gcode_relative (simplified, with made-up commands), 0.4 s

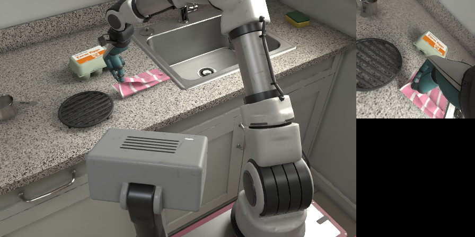R 902 11 975, -31 -5 -95, 92 24 -31, 0, tips 15 39 123, 16 54 124, 6 45 63, -10 43 56. Camera -6 271 1625, 65 -34 -68, -50 -87 -4

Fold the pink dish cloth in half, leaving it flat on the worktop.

G91 G1 X27.7 Y4.3 Z-32.4 A-3.2 B5.5 C-8.9 S0.0
M100 (thumb) -0.2 1.7 -0.5
M100 (index) 0.9 -1.5 -0.5
